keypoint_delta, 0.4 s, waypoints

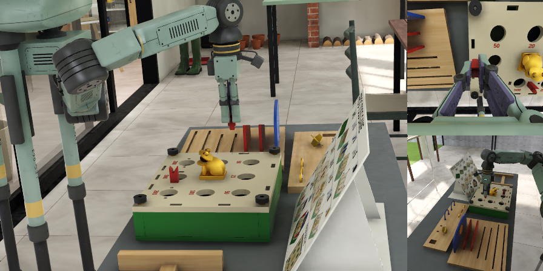R 35 429 1574, 1 100 0, -18 0 -98, 11. Base. Camera 611, -2 29 96, 100 7 0

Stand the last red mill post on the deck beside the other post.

R400489420496500490500500512 B500500500
